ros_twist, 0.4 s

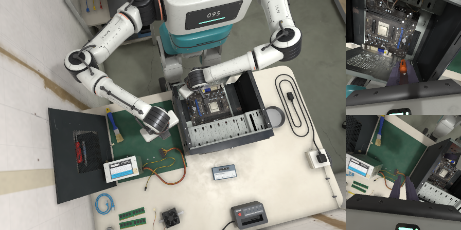R 484 -281 983, 0 0 -100, -34 94 0, 16. L 299 -105 850, -16 0 -99, 42 -90 -7, 20. Base. Camera 609 -260 1802, -22 5 -97, 25 97 -1

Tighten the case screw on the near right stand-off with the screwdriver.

right_twist: {linear: {x: 0.000, y: 0.000, z: 0.000}, angular: {x: 0.00, y: 0.00, z: 0.00}}
right_gripper: {position: 0.016}
left_twist: {linear: {x: -0.002, y: 0.001, z: 0.001}, angular: {x: 0.00, y: 0.00, z: 0.00}}
left_gripper: {position: 0.000}
cmd_vel: {linear: {x: 0.000, y: 0.000}, angular: {z: 0.000}}
